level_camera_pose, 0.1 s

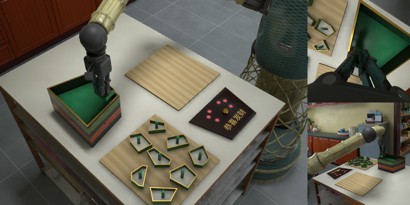R -193 857 848, 0 100 1, -83 -1 56, 11. Base. Camera 1049, 0 74 67, 100 0 0
R452714462500600501417499556011 B500500500

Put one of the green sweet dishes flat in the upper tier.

R452717462500600501418500557000
